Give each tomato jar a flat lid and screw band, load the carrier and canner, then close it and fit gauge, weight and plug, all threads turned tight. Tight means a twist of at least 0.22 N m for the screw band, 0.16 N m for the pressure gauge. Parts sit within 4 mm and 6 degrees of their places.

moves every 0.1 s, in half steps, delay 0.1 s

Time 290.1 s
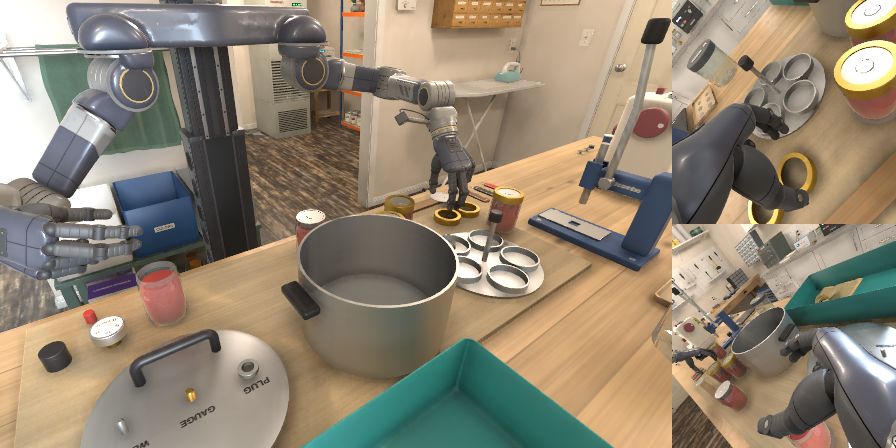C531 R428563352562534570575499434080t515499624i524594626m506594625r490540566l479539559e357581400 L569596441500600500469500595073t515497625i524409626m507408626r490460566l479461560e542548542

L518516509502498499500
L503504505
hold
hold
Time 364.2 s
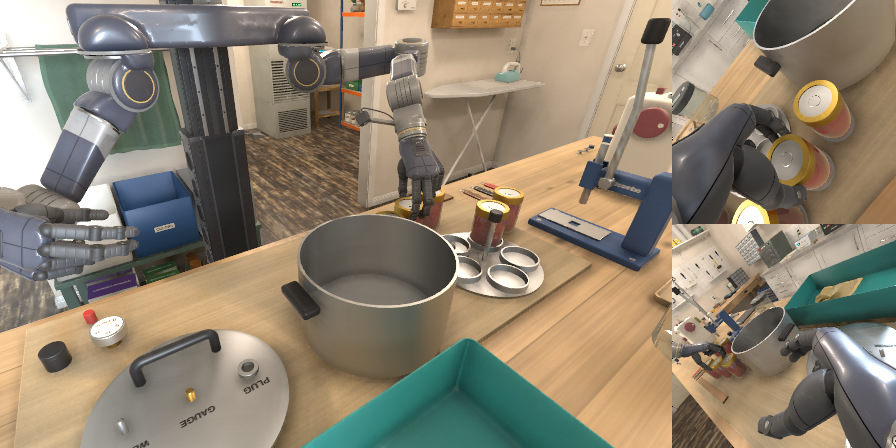C531 R427563352562534571575500434080t515499624i524594625m506595625r490540566l479539560e362584399 L542589418501600500476500597059t515491625i523417626m506418625r490460565l479461559e554526520

Lt502478497i500510499m500511498r500500497
Li499511499m500512498r500500497l501499497
Lr500500497
Lr500500497l500500498
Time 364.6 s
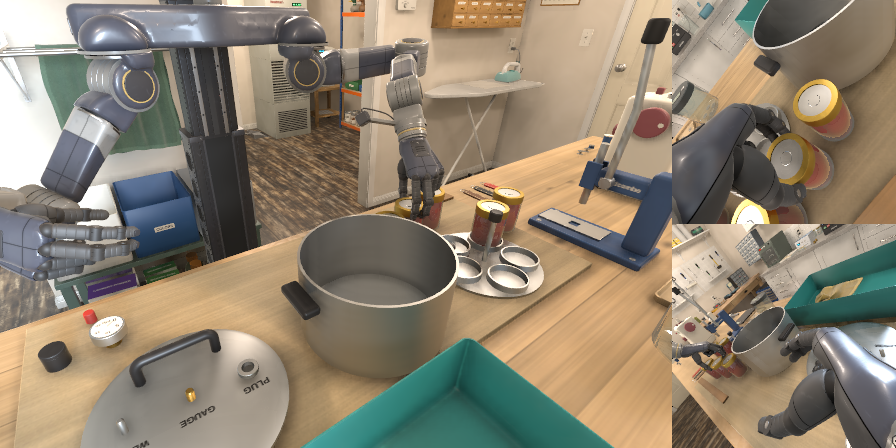C531 R427563352562534571575500434080t515499624i524594625m506595625r490540566l479539560e362584399 L542589418500600500476500597058t515490624i524417625m506418625r490460561l479460555e554526520

Lr500499497l500500498
hold
hold
Lr500499498l500499498e501522502
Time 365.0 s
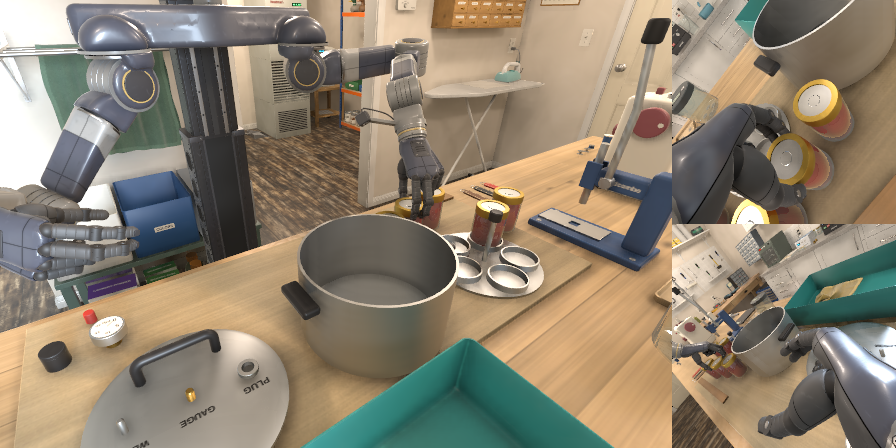C531 R427563352562534571575500434080t515499624i524594625m506595625r490540566l479539560e362584399 L542589418500600500476500597058t515490624i524417625m506418625r490459558l479460553e554526520

Le500556507
Le498580504
Lr499499499l500499499e494598502
Le489590495
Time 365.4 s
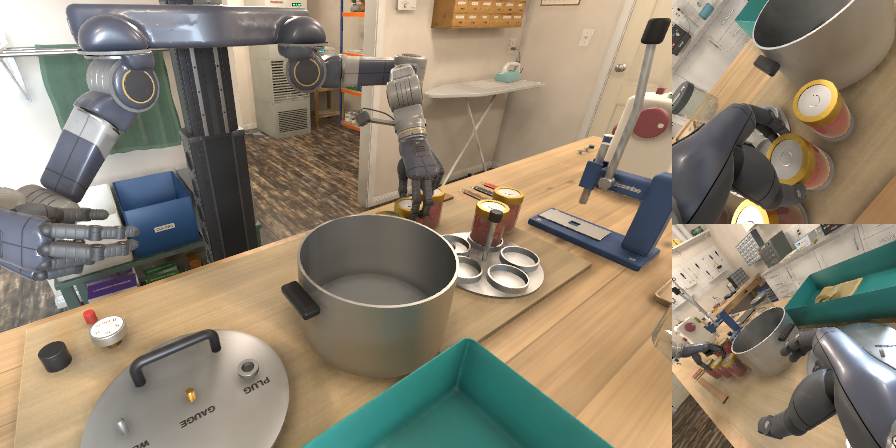C531 R427563352562534571575500434080t515499624i524594625m506595625r490540566l479539560e362584399 L542589418500600500476500597058t515490624i524417625m506418625r490458556l478459551e553541521

Le486586493
Le481586486
Le478580481
L498500501e474578479
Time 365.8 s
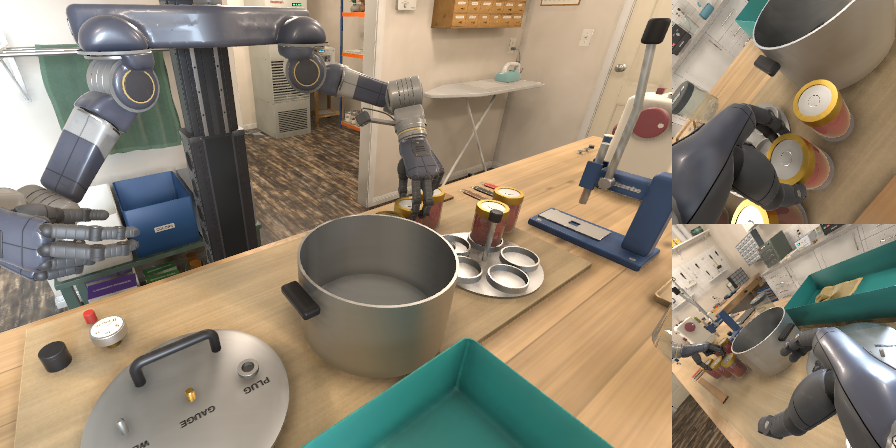C531 R427563352562534571575500434080t515499624i524594625m506595625r490540566l479539560e362584399 L542589418500600500476500597058t515490624i524417625m506418625r490458556l478458551e549559519

Le471576474
Le468570471
Le478546478
hold
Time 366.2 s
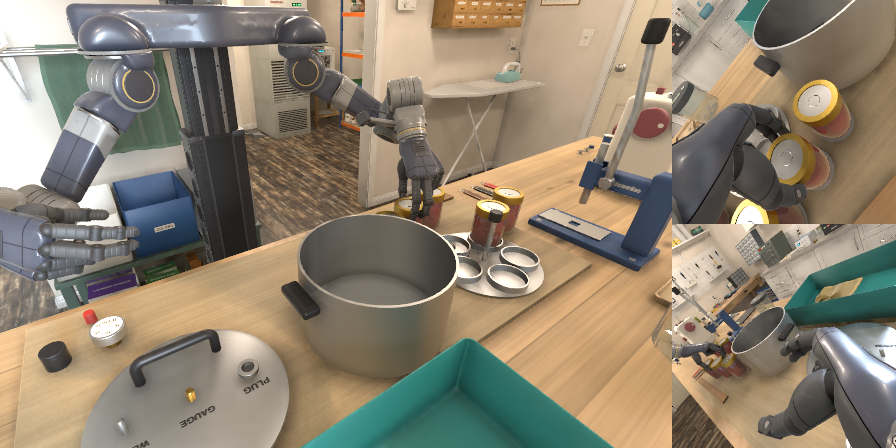C531 R427563352562534571575500434080t515499624i524594625m506595625r490540566l479539560e362584399 L542589418500600500476500597058t515490624i524417625m506418625r490458556l478458551e543573513

hold
hold
L504464499498498501500
L514428496500492500500
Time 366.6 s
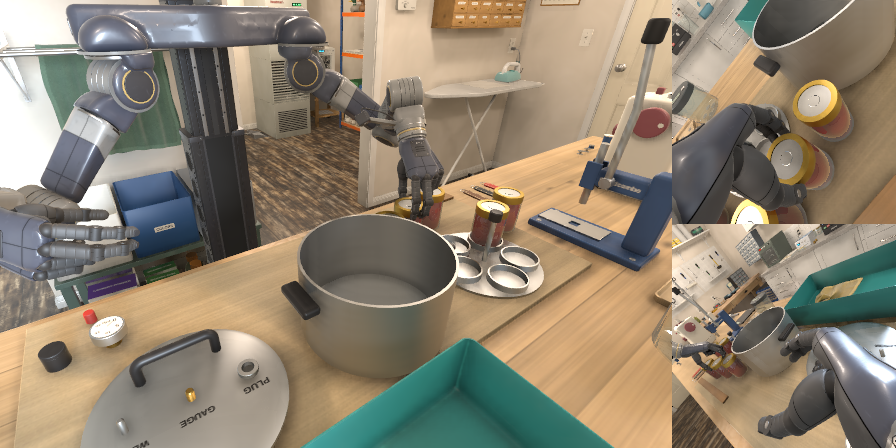C531 R427563352562534571575500434080t515499624i524594625m506595625r490540566l479539560e362584399 L542586418500600500475500597058t516490624i524417625m506418625r490458556l478458551e544571512

L542408484499478498500
L567404474499466498500
L580402468500460500500t500479497r500499500e538418448
L583408466500456500500e531416448
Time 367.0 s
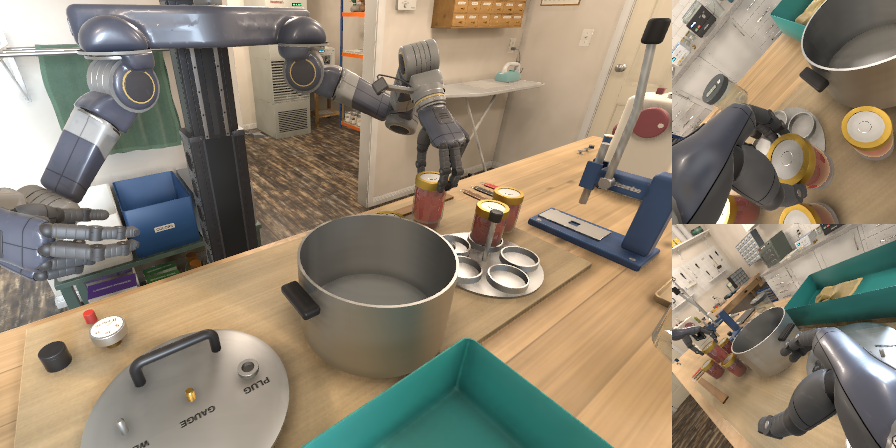C531 R427563352562534571575500434080t515499624i524594625m506595625r490540566l479539560e362584399 L556567413500600500454500589058t516490624i524417625m506418625r490458556l478458551e552556502

L589420464499452498500e520422443
L594436461499450498500e512430442
L604460457499446498500e503442436
L610488456499442498500e495454431
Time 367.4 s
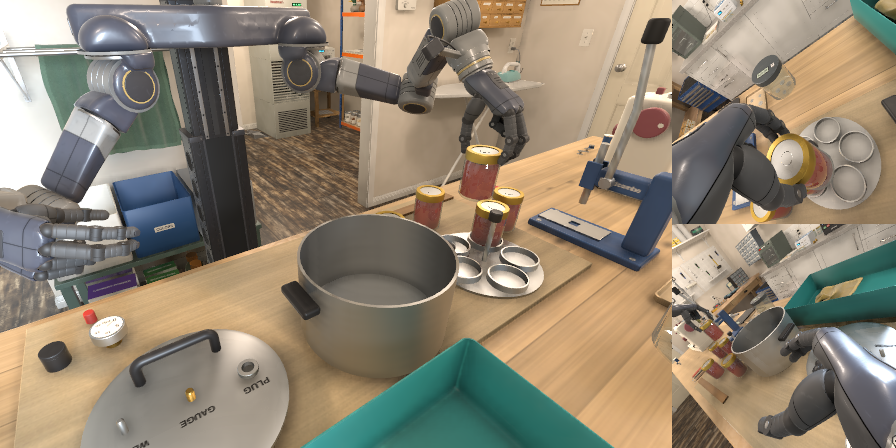C531 R427563352562534571575500434080t515499624i524594625m506595625r490540566l479539560e362584399 L577553404499600500424499566058t516490624i524417625m506418625r490457556l478458551e555541489

L606518458499444498500e488474431
L592544465499452496500e484492441
L554578481499472496500e489524469
L519602497501490497500e493550497
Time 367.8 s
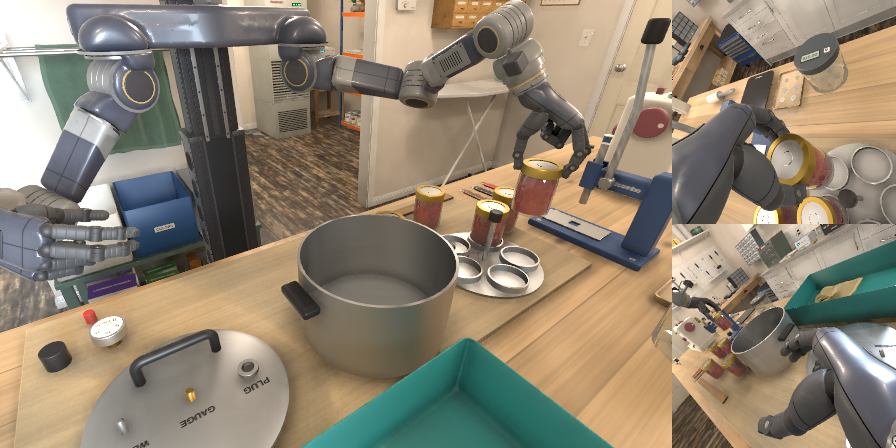C531 R427563352562534571575500434080t515499624i524594625m506595625r490540566l479539560e362584399 L595563395500600500407500537058t516490624i524417625m506418625r490457556l478458551e553539478

L503594505e495552511
L501566504e495536511
L497532502
R498500501 L497508502
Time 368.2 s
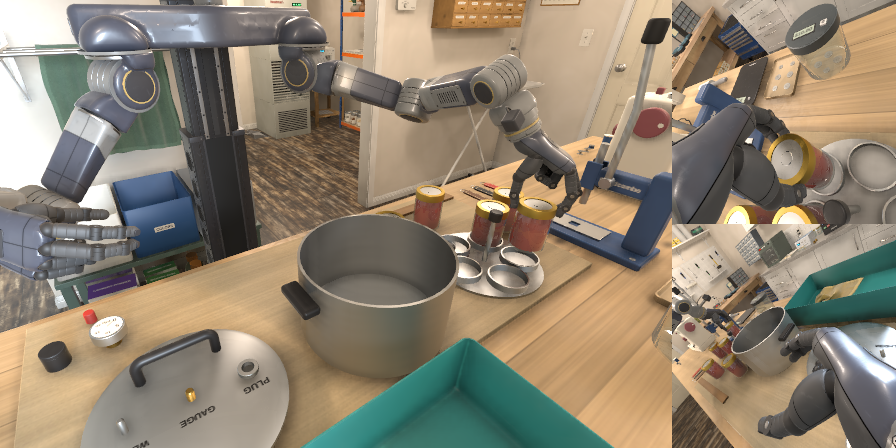C531 R427563352562534571575500434080t515499624i524594625m506595625r490540566l479539560e362584399 L596579396500600500407500536058t516490624i524417625m506418625r490457556l478458551e552547480

hold
Lt499479497i500510499
hold
hold
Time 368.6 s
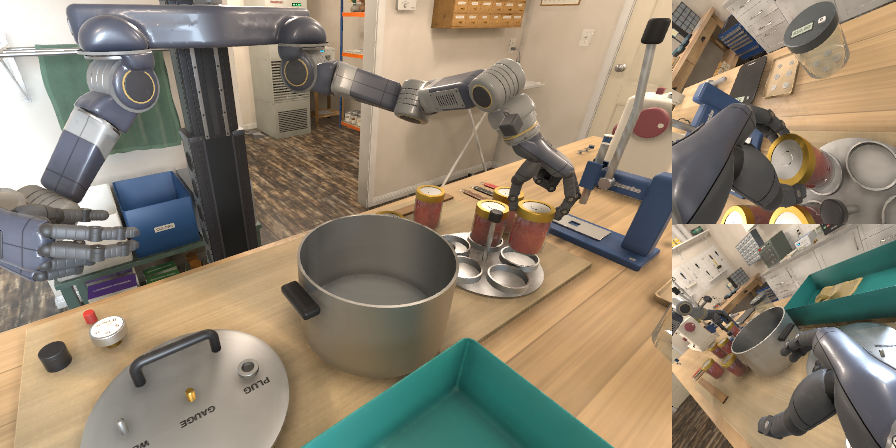C531 R427563352562534571575500434080t515499624i524594625m506595625r490540566l479539560e362584399 L596579396500600500407500536058t514490624i524418625m506418625r490457556l478458551e552547480

hold
L497496502
hold
Lt502479497m500511498
hold
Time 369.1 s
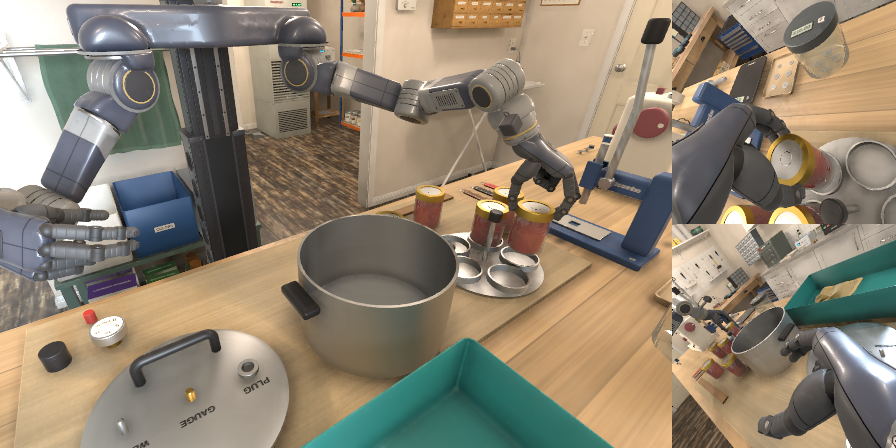C531 R427563352562534571575500434080t515499624i524594625m506595625r490540566l479539560e362584399 L596579396500600500407500536058t514490624i524418625m506418625r490457556l478458551e552548480

hold
L498508504
L496522505
L496528505
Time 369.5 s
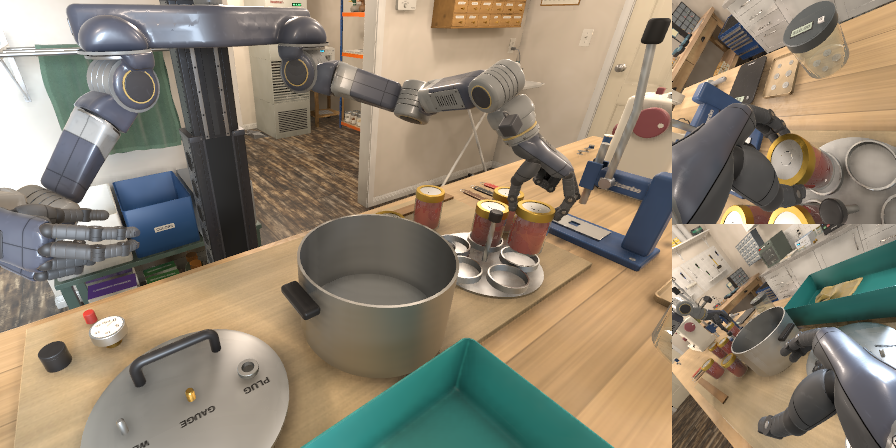C531 R427563352562534571575500434080t515499624i524594625m506595625r490540566l479539560e362584399 L595581396500600500407500536058t515490624i524418625m506418625r490457556l478458551e552549481

L498524504
L499518503
L499512503
hold
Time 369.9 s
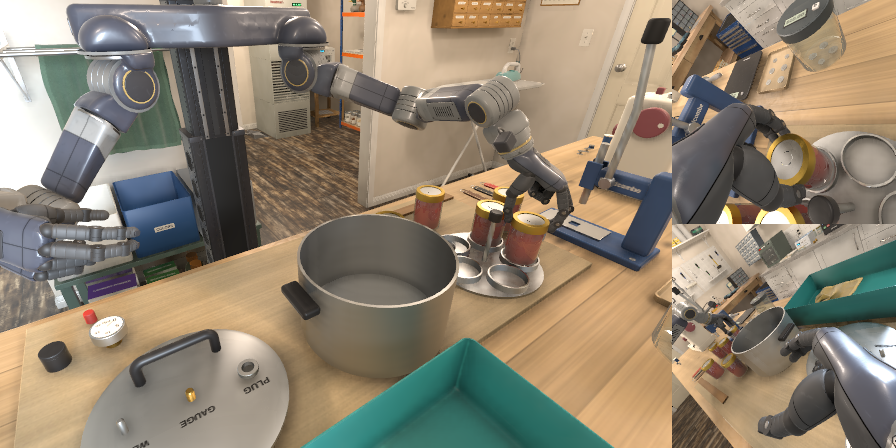C531 R427563352562534571575500434080t515499624i524594625m506595625r490540566l479539560e362584399 L595586396500600500407500536058t515490624i524418625m506418625r490457556l478458551e551552481

Lt502479498i498510499
hold
hold
hold
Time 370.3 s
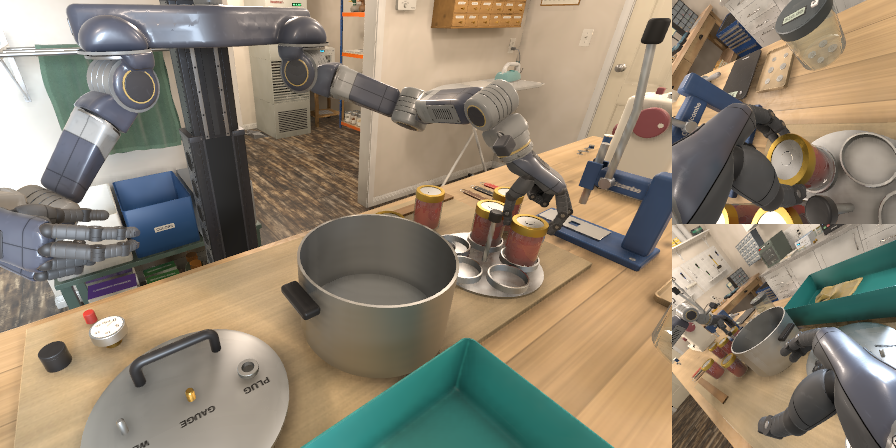C531 R427563352562534571575500434080t515499624i524594625m506595625r490540566l479539560e362584399 L595587396500600500407500536058t515491624i523418625m506418625r490457556l478458551e551552481

L499498503499498498500t501489499i500505500m500505499
L499496503t499500500i501500500m501500500
L498486501500498500500t500501500i500499500m500498500
L498470501m500499500
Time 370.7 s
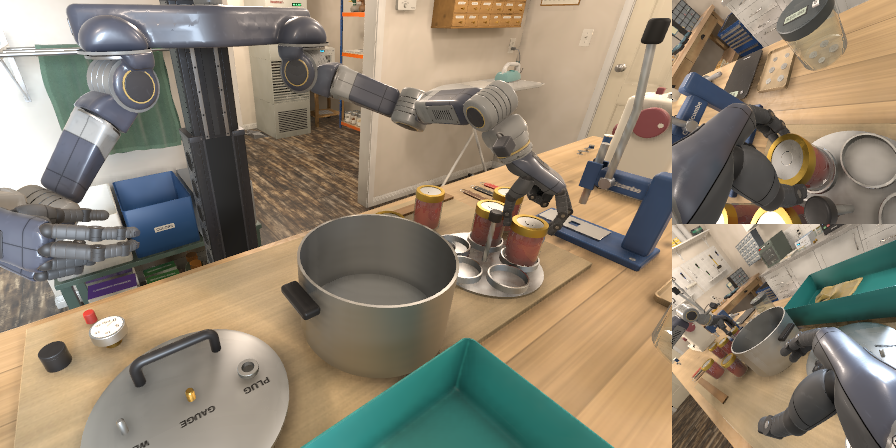C531 R427563352562534571575500434080t515499624i524594625m506595625r490540566l479539560e362584399 L596587396501600500406501535060t515492624i524417625m506417625r490457556l478458551e551552481

L498452504t500501500i499498500m500498500
L499442510500506500500t500503500i500496500m500496500r500500501l500500501
L503452541501528502500t500506500i500493500m500492500r500502503l500501504e514486546
L512470579501552502500r500502506l501503504e516506593
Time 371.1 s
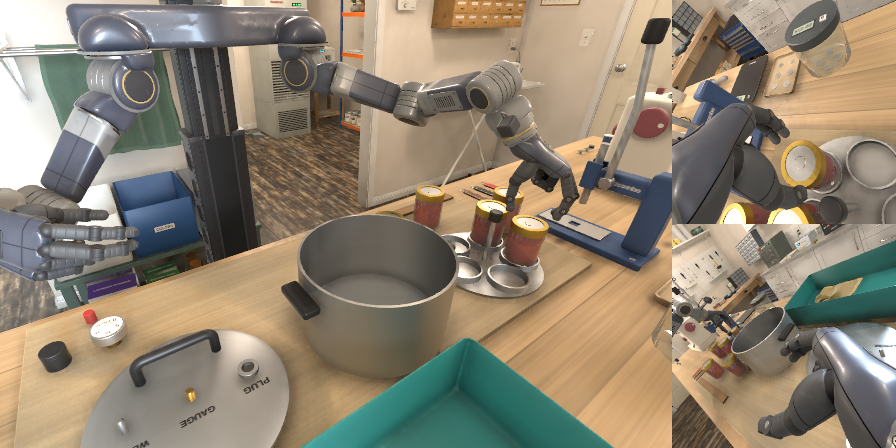C531 R427563352562534571575500434080t515499624i524594625m506595625r490540566l479539560e362584399 L595576397501600500408501539066t515494624i524413625m506414625r490457557l478458551e553548485

L517492602499566503500r500501504l500501504e506528614
L517508609499572503500r500500502l500500502e494536607
L515516605498572501500r500500502l501500502e488532590
L513516595498568501500l501500502
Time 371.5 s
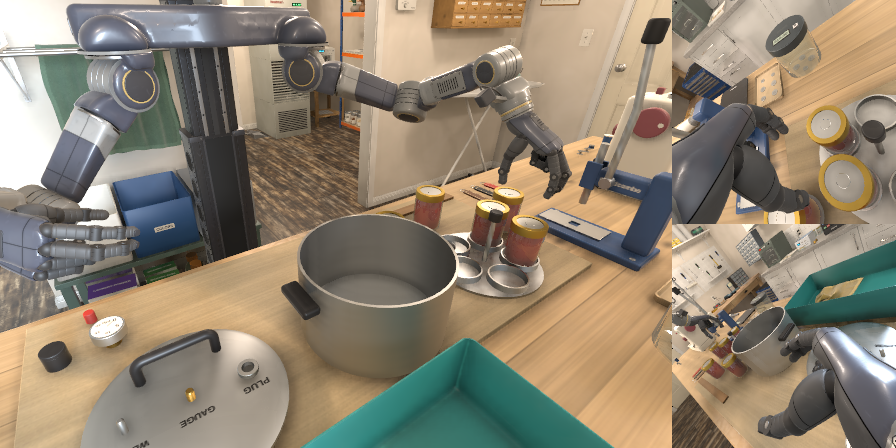C531 R427563352562534571575500434080t515499624i524594625m506595625r490540566l479539560e362584399 L599575419500600500438500578074t515498624i524409625m506409625r490459561l478460556e553554508

L511520570500552500500t500499500r500500502
L507522546500532500500r500500502l500500502
L501514523501516502500r500500502
L498504508
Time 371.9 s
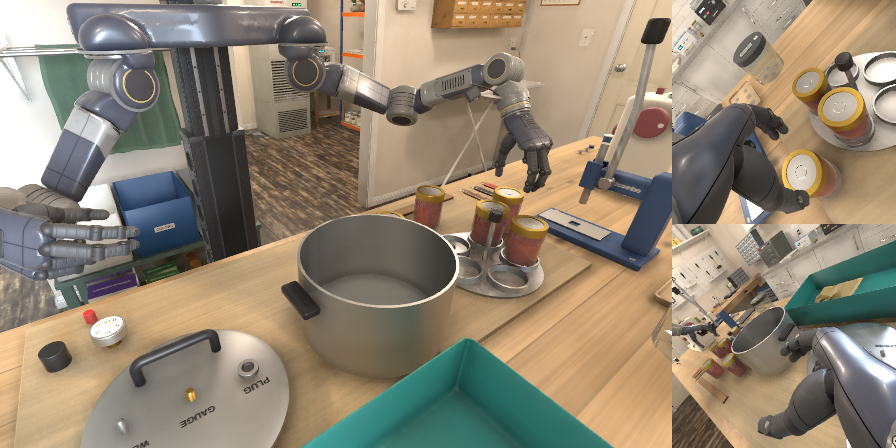C531 R427563352562534571575500434080t515499624i524594625m506595625r490540566l479539560e362584399 L601580432500600499467501594074t515498624i524409625m506409625r490459564l478460558e551558514

Lr500501501l501500501
L498498501r500501501
L498502501
L501514504502502499500
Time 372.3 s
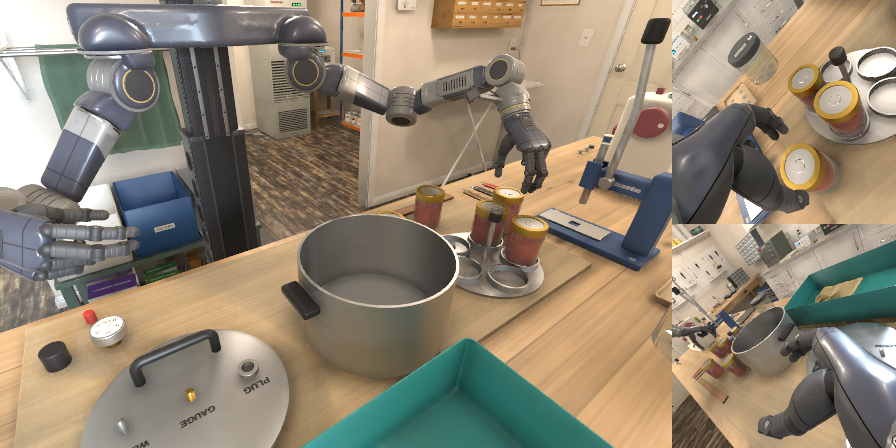C531 R427563352562534571575500434080t515499624i524594625m506595625r490540566l479539560e362584399 L601580433499600500468500595074t515498624i524409625m506409625r490460566l479461559e551558514

L500528507
L499532506
L498530504t500495500i500505500m500504500
L498522501t500487500i500512500m500512500
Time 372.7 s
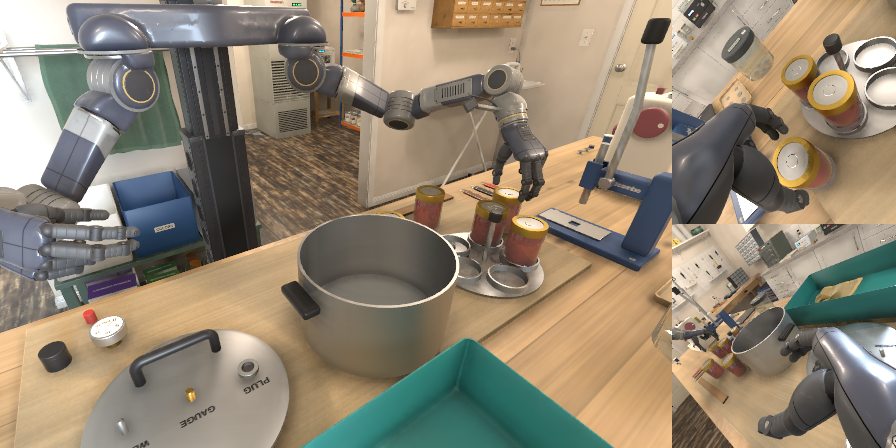C531 R427563352562534571575500434080t515499624i524594625m506595625r490540566l479539560e362584399 L602587433500600500468500595072t515497624i524410625m506409625r490460566l479461559e549561514

L498514501t500487500i500512500m500512500
L498508501t500488500i500507500m500512500
Lt500495500i500501500m500500499
Lt501487499i499505500m500504499r500499498l500500498
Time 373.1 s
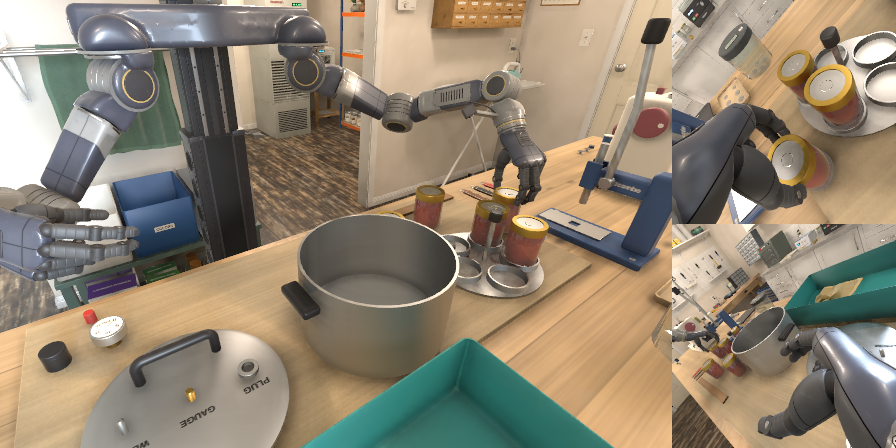C531 R427563352562534571575500434080t515499624i524594625m506595625r490540566l479539560e362584399 L602588433500600500468500595060t515491624i524416625m506416625r490460566l479461559e549562514

Lt501479498i499509500m500507498r500500497
Li499510499m500509498r500500497l501500497
Lt501479497i499512499m500511498r500500497
Lr500500497l501500498
L498498501r500500497l500500498
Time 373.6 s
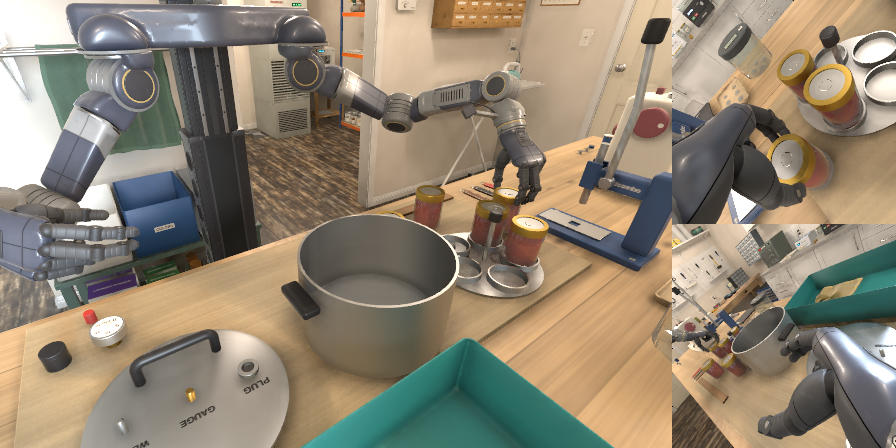C531 R427563352562534571575500434080t515499624i524594625m506595625r490540566l479539560e362584399 L602588433500600500468500595058t515490624i524417625m506417625r490460562l479460556e549562514

L497472502r500500497l500500498
L494438499e514466500
L488404493499502498500r500499497l500499498e523446494
L479386490e523440487
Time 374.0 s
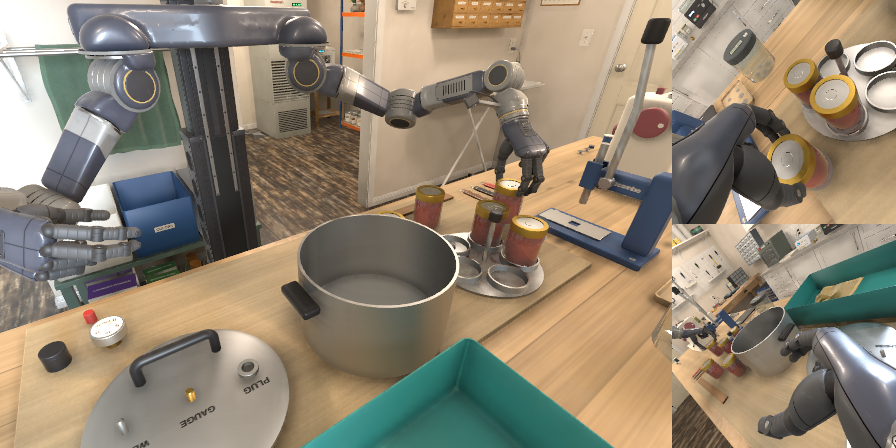C531 R427563352562534571575500434080t515499624i524594625m506595625r490540566l479539560e362584399 L601577433500600500469500595058t515490624i524417625m506417625r490460559l479460554e551556514

L466386482e521440481
L454400471500502500500r500499499l500499498e516448477
L434440455500504500500e509472474
L415476441500506500500e504494473
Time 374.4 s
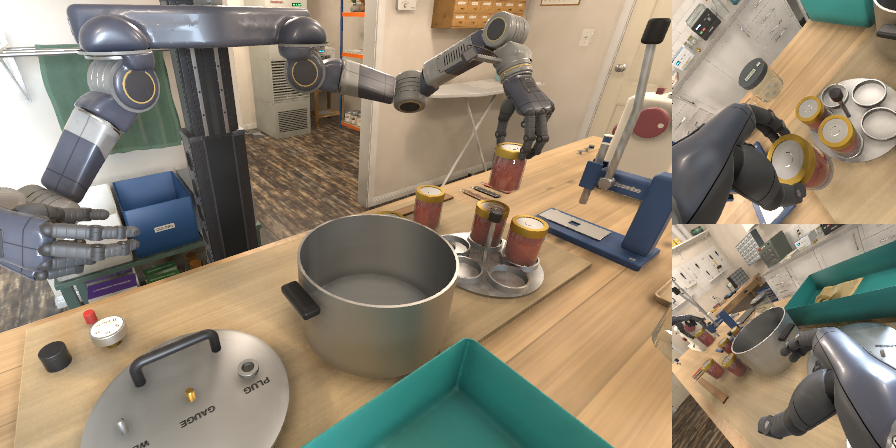C531 R427563352562534571575500434080t515499624i524594625m506595625r490540566l479539560e362584399 L591558426501600500471500596058t515490624i524417625m506417625r490459557l478459551e555546510

L405496436500506500500r499499499e502506467
L405500436500504500500e502506463
L410512440500504500500e500508464
L422530448500504500500e498516468
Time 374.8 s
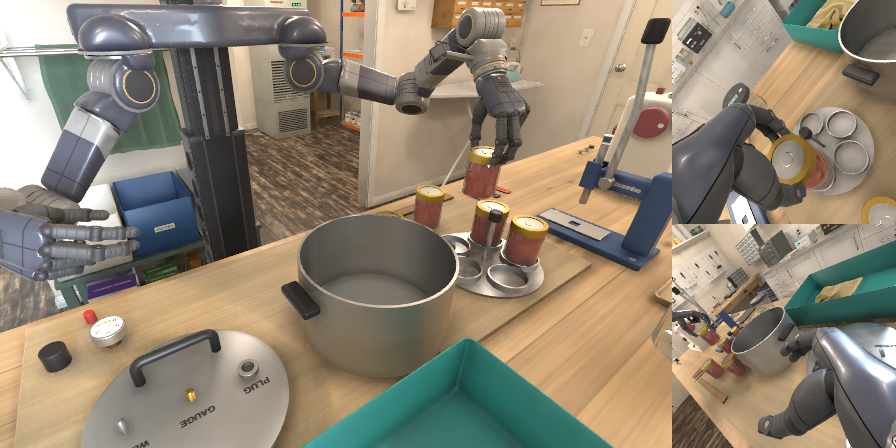C531 R427563352562534571575500434080t515499624i524594625m506595625r490540566l479539560e362584399 L571559412501600501474500597058t515490624i524417625m506417625r490458556l478459551e555547503

L454562471e491538487
L484584491498502501500e486552507
L499578503e484548516
L501554504
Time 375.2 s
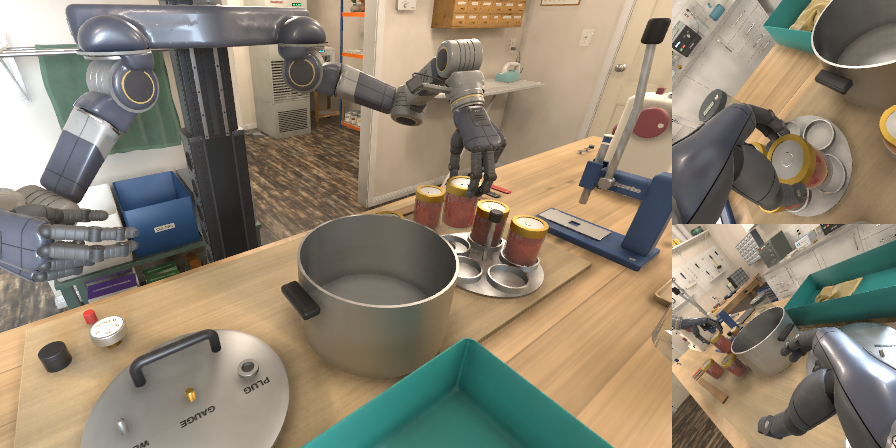C531 R427563352562534571575500434080t515499624i524594625m506595625r490540566l479539560e362584399 L565575408500600500476500597058t515490624i524417625m506417625r490458556l478459551e552557503

L498526504
hold
L498496501
hold
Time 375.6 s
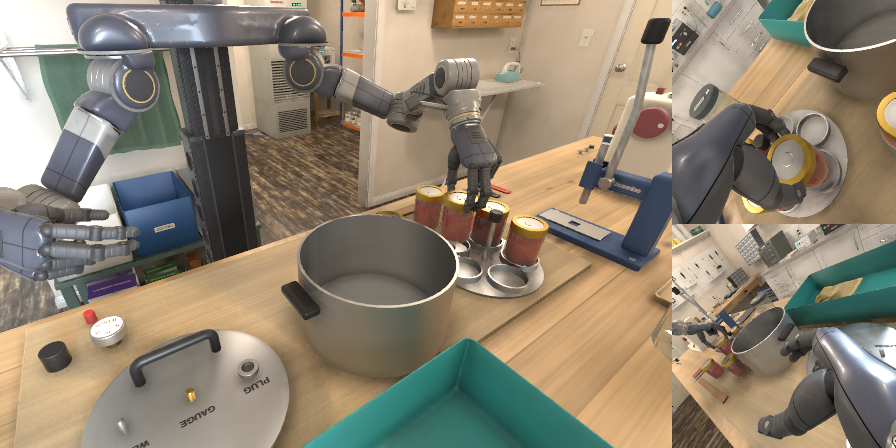C531 R427563352562534571575500434080t515499624i524594625m506595625r490540566l479539560e362584399 L565579408500600500476500597058t515490624i524417625m506417625r490458556l478459551e551559504

hold
hold
L498508501
L498522501
L498528501
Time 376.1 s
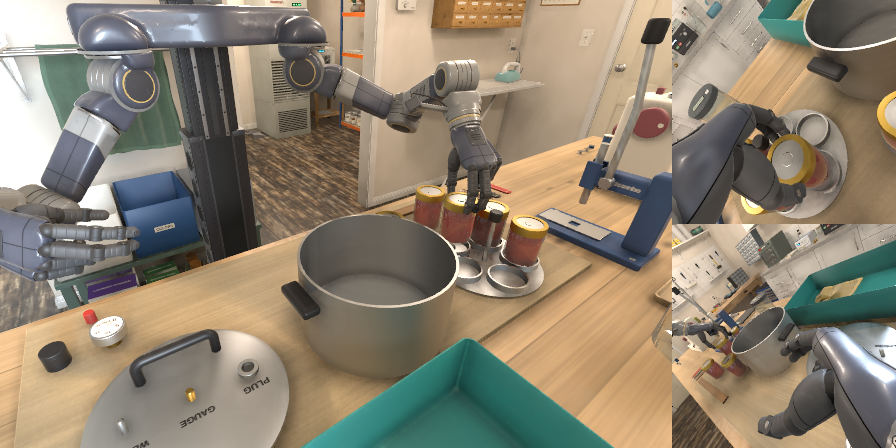C531 R427563352562534571575500434080t515499624i524594625m506595625r490540566l479539560e362584399 L565581407500600500476500597058t515490624i524417625m506417625r490458556l478459551e551561504

L498526501
L498518501
L499512503
hold
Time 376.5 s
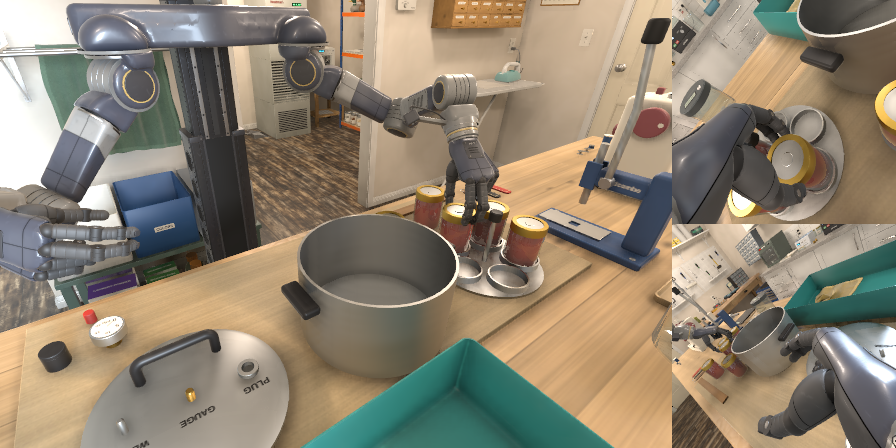C531 R427563352562534571575500434080t515499624i524594625m506595625r490540566l479539560e362584399 L565586407500600500476500597058t515490624i524417625m506417625r490458556l478459551e549564504

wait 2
L498500501t501484498i499509499m500508499r500499500
L498498501500498500500t500495500i500503500m500503500r500499500
L497488502t500501500i500499500m500499500r500501500
L498474504r500501500
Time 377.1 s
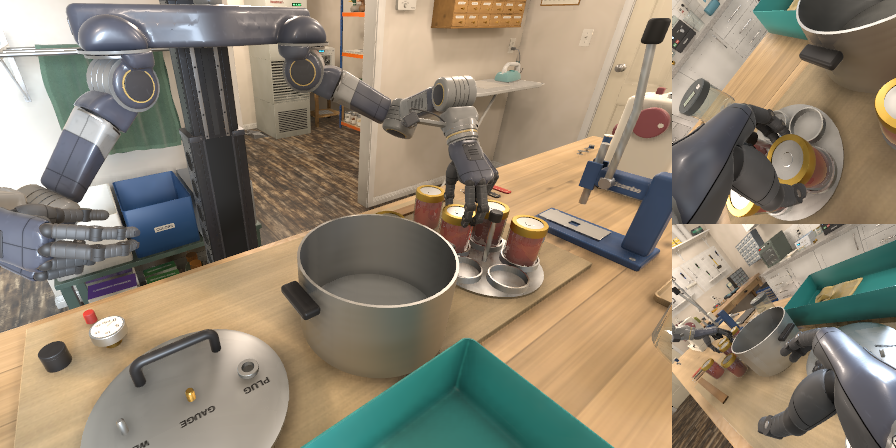C531 R427563352562534571575500434080t515499624i524594625m506595625r490540566l479539560e362584399 L565586407500600500475500597059t515491624i524417625m506416625r490457556l478459551e549564504

L499450506t500501500i500498500m500498500e514470496
L494438516500498500500t500502500i500497500m500497500e516464502
L482456553500496500500t500507500i500493500m500493500r500500503l500500503e502488532
L473484590500492500500t500506500r500501504l500501503e485516568
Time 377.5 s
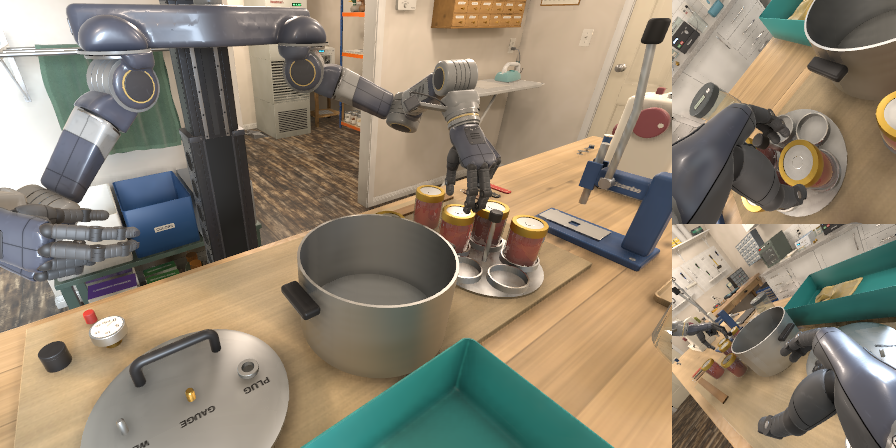C531 R427563352562534571575500434080t515499624i524594625m506595625r490540566l479539560e362584399 L564576410501600500474500597064t515493624i524414625m506413625r490458556l478459551e551559507

L472502605500492500500r500501507l501502506e473530583
L471510601500492500500l500501503e466534578
L478520575r500501504e465532559
L485526546501498502500r500500502l500500502
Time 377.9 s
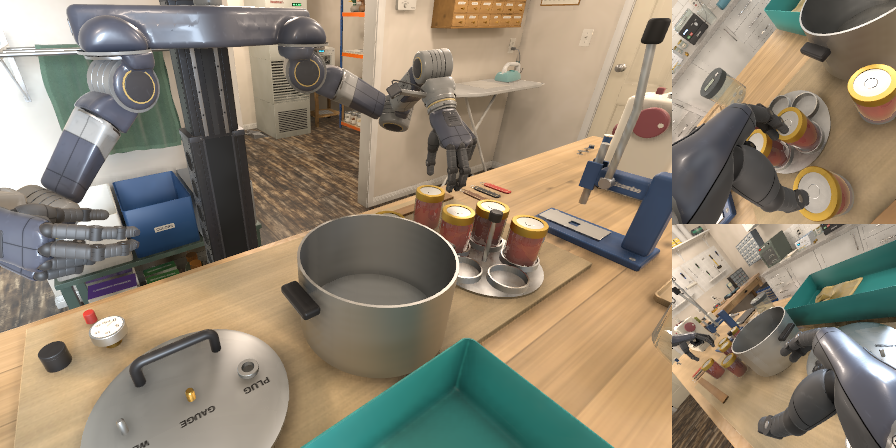C531 R427563352562534571575500434080t515499624i524594625m506595625r490540566l479539560e362584399 L558577431501600499468501595074t515498624i524409625m506409625r490459563l478460556e544566524

L492518520501498502500r500500502
L497506507
Lr500500501l501500501
Ll501500501
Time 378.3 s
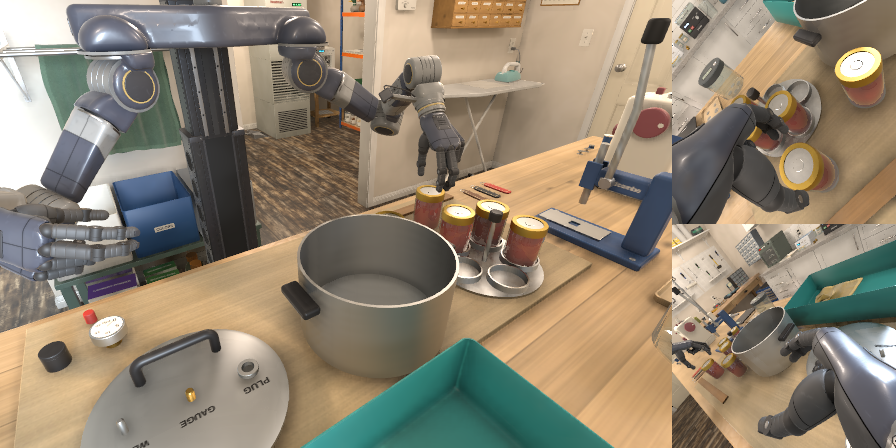C531 R427563352562534571575500434080t515499624i524594625m506595625r490540566l479539560e362584399 L557580435500600500467500595074t515498624i524409625m506409625r490460566l478460558e542568526

L499500503
L501514504
L503528505
L503532505501500502500l500501501
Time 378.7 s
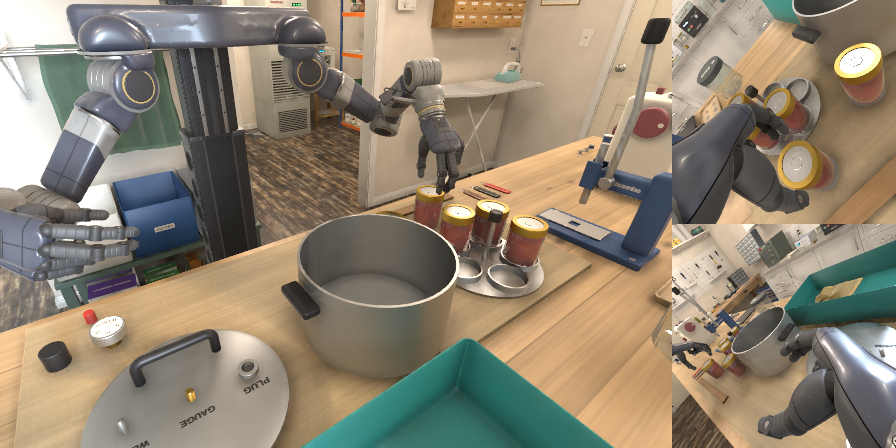C531 R427563352562534571575500434080t515499624i524594625m506595625r490540566l479539560e362584399 L557583435501600500467500595074t515498624i524409625m506409625r490460566l479460559e540570527

L501530504t500495500i500504500m500504500
L499524503t500487500i500512500m500512500
L498514501t500487500i500512500m500512500
L498506501t500488500i500503500m500512500
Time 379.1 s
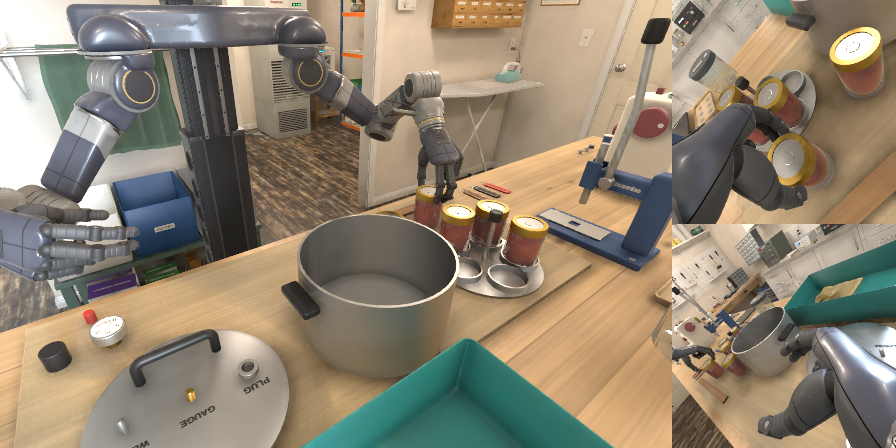C531 R427563352562534571575500434080t515499624i524594625m506595625r490540566l479539560e362584399 L557588435500600500467500595059t515491624i524416625m506416625r490460566l479461560e538573528

Lt500496500i499501500m500501500
Lt501488499i499505500m500503499r500500498l500499498
Lt501480498i499510500m500507498r500500497l501500497
Lt501480498m500509498l501499497
Lt501479497i499512499m500511498r500500497l501499497
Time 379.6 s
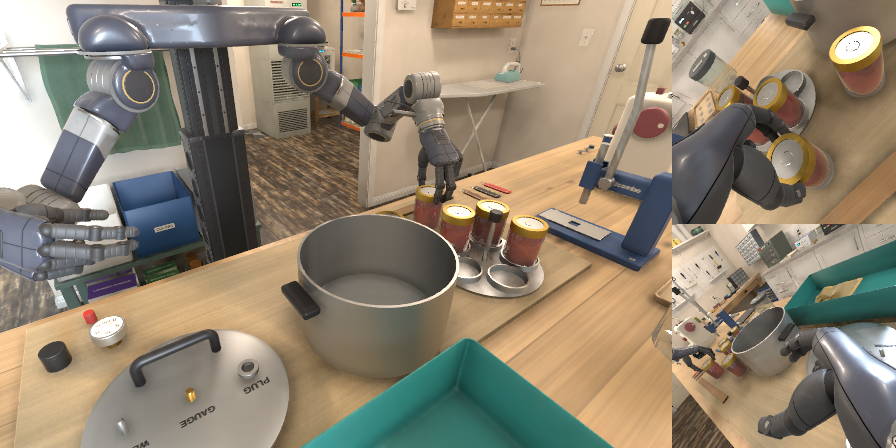C531 R427563352562534571575500434080t515499624i524594625m506595625r490540566l479539560e362584399 L557588436500600500467500594058t515489624i524416626m506416625r490460564l479461557e538574528

Lr500500497
L499498503l500500498
L500472500500498500500r500500497l500500498
L501438494e534458487
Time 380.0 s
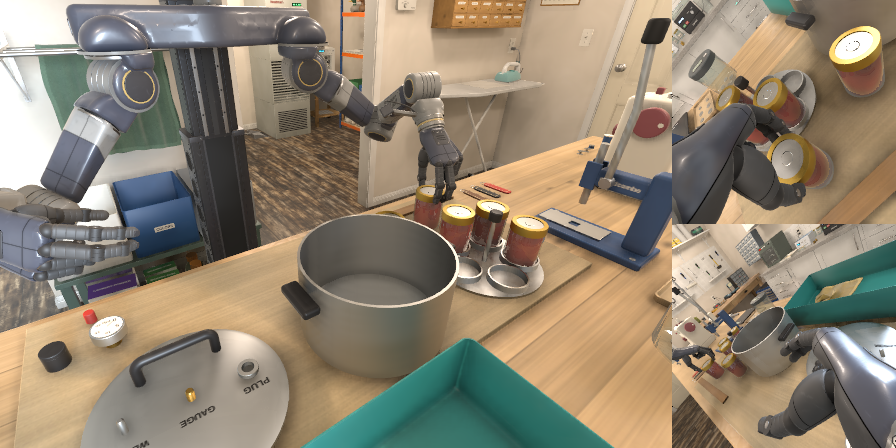C531 R427563352562534571575500434080t515499624i524594625m506595625r490540566l479539560e362584399 L557587435500600501467499594058t515489624i524416625m506417625r490460560l479460554e539572527

L501406480499498498500r500499497l500499498e552434470
L502390467500494500500e559420451
L505390453500492500500e556416436
L506402441500492500500r500499498l500499498e547420426
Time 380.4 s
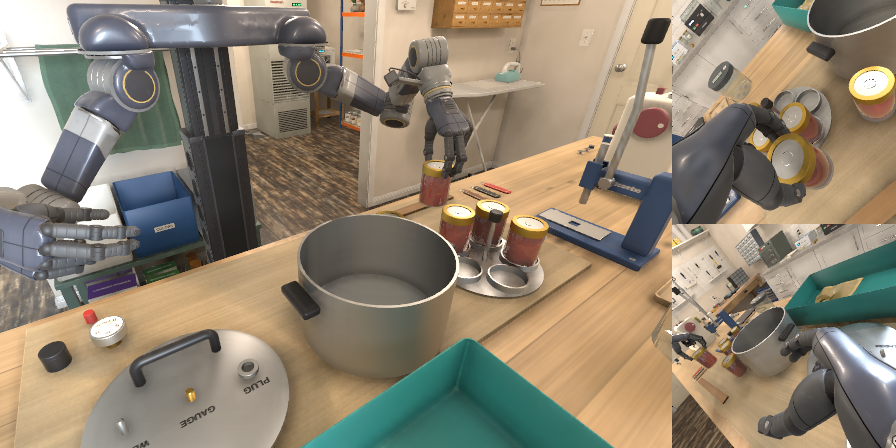C531 R427563352562534571575500434080t515499624i524594625m506595625r490540566l479539560e362584399 L558565428500600501463499593058t515489624i524416625m506417625r490459558l479459552e550556518

L509438417500488500500e534436417
L515474396497484499500e521452409
L517494388499482498500r499498499e511466404
L517500388499482498500e501470401
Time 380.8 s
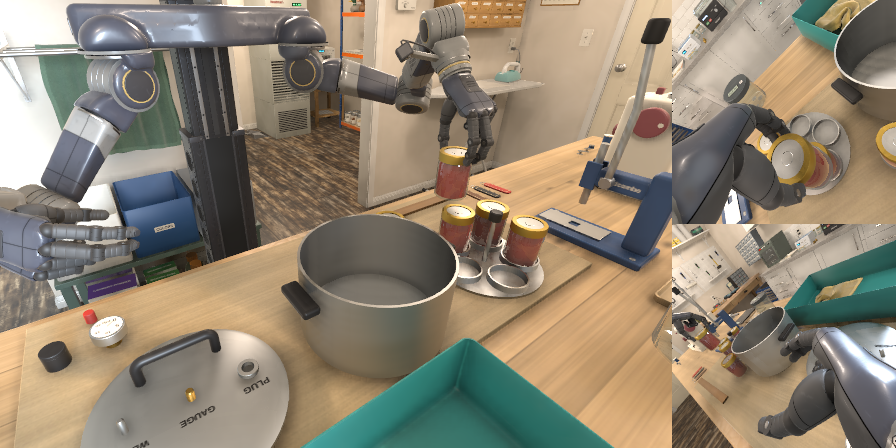C531 R427563352562534571575500434080t515499624i524594625m506595625r490540566l479539560e362584399 L561557407499600501453499588058t515489624i524416625m506417625r490458556l478458551e555545498

L514512392499484498500e493478406
L513530407499486498500e487490420
L508562447499490498500e488524460
L503588483e491548497
